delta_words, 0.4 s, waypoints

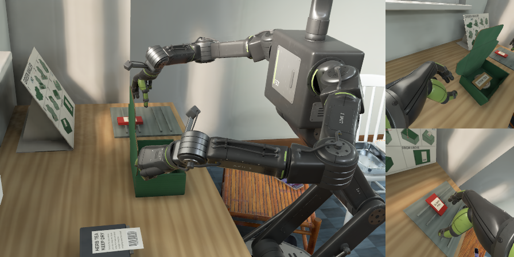R -158 602 1520, 1 100 0, -50 1 87, 81, tips 15 -1 124, 24 95 126, 6 95 125, -10 41 66, -21 40 59. L -50 565 958, 9 77 63, 99 0 -14, 28, tips 15 -25 125, 24 -68 125, 6 -69 126, -10 -40 66, -21 -39 60. Base. Camera 739, 3 42 91, 100 -7 0

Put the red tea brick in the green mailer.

R left 46 down 16 away 46 cw 15 close 1t500501500i500500500m500500500r500500499l500500500 L right 0 open 1t500500500i500499501m500500500r500500499l500500500
